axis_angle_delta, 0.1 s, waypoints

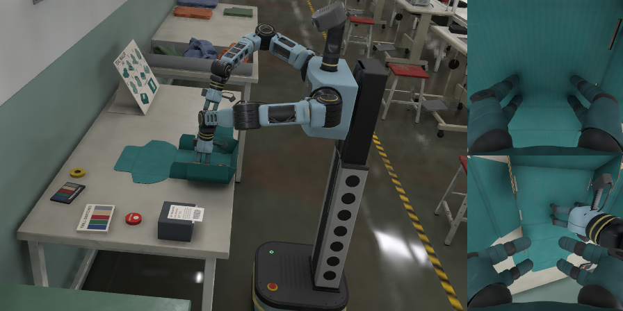R 497 -84 956, 17 28 -94, -3 96 28, 33, tips 19 -25 110, 19 24 109, -19 24 109, -19 -25 110. L 497 37 798, 5 0 -100, 0 100 0, 75, tips 18 45 131, 19 -46 131, -19 -46 131, -19 46 131. Base. Camera 362 1747 1807, 1 -88 -48, -99 -5 8

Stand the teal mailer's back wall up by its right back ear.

right position: 10.7 -3.1 -2.6; rotation: -0.95 -0.29 -0.11 16.1; gripper: 2.9; thumb: 0.0 0.2 -0.1; index: 0.0 -0.2 0.0; middle: 0.0 -0.2 -0.1; ring: 0.0 0.2 0.0
left position: 0.0 0.0 -1.5; rotation: -0.31 -0.94 -0.13 0.7; gripper: 8.9; thumb: -0.1 0.2 0.1; index: 0.0 -1.2 -0.1; middle: 0.0 0.0 0.0; ring: 0.0 0.0 0.0
base: 0.0 0.0 0.0
